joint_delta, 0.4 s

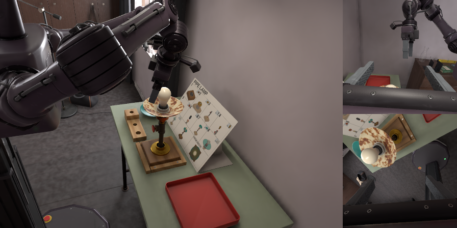R joints 137 40 -115 103 -67 51 9, 454 -97 454, -10 39 -92, -48 -83 -30, 110. L joints 73 49 -50 83 -65 58 -126, 532 100 509, -15 -98 -12, -99 14 10, 110. Torso joints 778. Base. Camera 225 -786 846, 32 76 -57, 94 -34 7

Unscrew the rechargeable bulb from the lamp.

R541456442481510498515500 L499500500500500500499500 B500500500
